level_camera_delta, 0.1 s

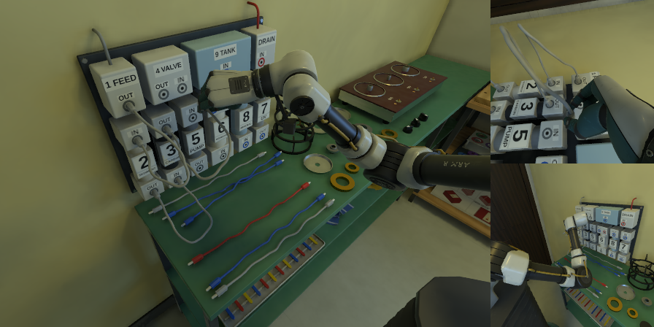R -87 327 549, -58 65 49, -80 -33 -51, 3, tips 13 34 124, 16 57 125, 7 45 63, -10 43 56, -22 42 51. Base. Camera 1481, 1 67 74, 100 -1 0

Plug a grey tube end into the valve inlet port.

R479479516504489505497t506524491i503477489m500500500r500500500l500500501 B500500500
